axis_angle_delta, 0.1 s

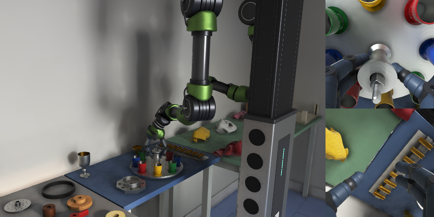R 413 -277 1003, 0 0 -100, -65 76 0, 47, tips 0 -33 146, 12 31 147, -12 31 147. L 407 89 871, -2 -2 -100, 84 55 -3, 30, tips 0 24 145, 12 -24 146, -12 -24 147. Base. Camera -530 1118 1410, 64 -74 -21, -75 -66 1

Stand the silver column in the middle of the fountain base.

right gripper: 4.7; thumb: 0.0 0.0 0.0; index: 0.0 0.0 0.0; middle: 0.0 0.0 0.0
left position: 0.0 0.0 0.0; gripper: 5.2; thumb: 0.0 1.4 0.0; index: 0.0 -1.3 0.0; middle: 0.0 -1.3 -0.1
